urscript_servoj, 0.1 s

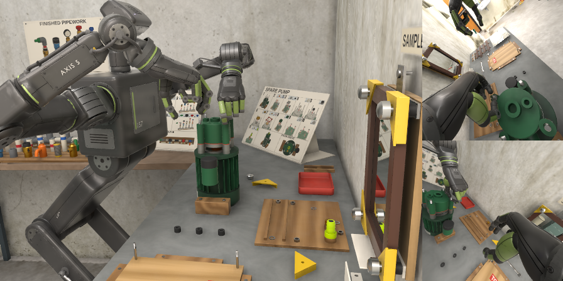R joints 122 84 -86 115 118 -74 6, 374 -283 344, 1 25 -97, 81 56 15, 43, tips 15 18 124, 24 75 125, 6 76 126, -10 40 66, -21 39 60. L joints 110 31 -89 113 105 -57 8, 375 -27 256, 0 0 -100, -24 97 0, 9, tips 18 -29 107, 18 -63 108, 6 -44 67, -10 -42 60, -22 -40 55. Torso joints 325. Base. Camera 724 -1034 487, -36 90 -25, 93 36 -5
servoj([2.1277, 1.4736, -1.5007, 2.0091, 2.0632, -1.2912, 0.1056]) # right
rq_move(142) # right
set_thumb([0.015, 0.018, 0.124]) # right
set_index([0.024, 0.075, 0.125]) # right
set_middle([0.006, 0.076, 0.126]) # right
set_ring([-0.010, 0.040, 0.066]) # right
set_little([-0.021, 0.039, 0.060]) # right
servoj([1.9133, 0.5454, -1.5603, 1.9671, 1.8392, -0.9869, 0.1313]) # left
rq_move(231) # left
set_thumb([0.018, -0.029, 0.107]) # left
set_index([0.018, -0.063, 0.108]) # left
set_middle([0.006, -0.044, 0.067]) # left
set_ring([-0.010, -0.042, 0.060]) # left
set_little([-0.022, -0.040, 0.055]) # left
set_torso([0.325])
set_base([0.000, 0.000, 0.0000])

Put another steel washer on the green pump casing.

set_thumb([0.018, -0.030, 0.107]) # left
set_index([0.017, -0.063, 0.108]) # left
set_middle([0.006, -0.044, 0.072]) # left
set_ring([-0.010, -0.042, 0.061]) # left
set_little([-0.021, -0.038, 0.058]) # left
set_base([0.000, 0.000, -0.0001])
